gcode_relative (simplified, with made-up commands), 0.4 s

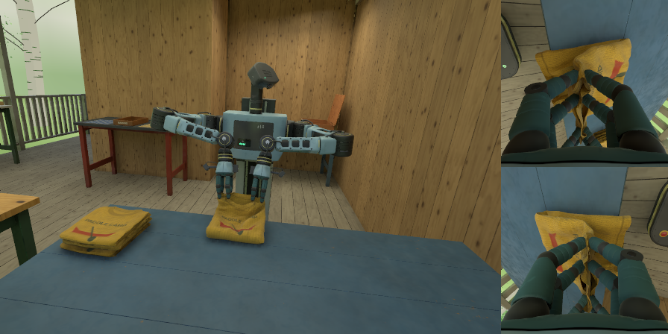R 445 -67 108, 39 8 -92, -92 1 -39, 0, tips 18 -4 132, 19 12 131, -19 11 131, -19 -4 131. L 444 67 108, 39 -8 -92, 92 2 39, 1, tips 19 4 131, 19 -13 130, -19 -13 129, -19 2 130. Base. Camera 1422 135 533, -95 -10 -29, -12 99 6

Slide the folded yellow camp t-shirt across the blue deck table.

T1 G91 G1 X-13.0 Y0.0 Z-25.3 A0.7 B-8.9 C0.7 S0.0
T2 G91 G1 X-13.5 Y1.3 Z-24.2 A0.0 B-8.9 C-1.1 S0.0
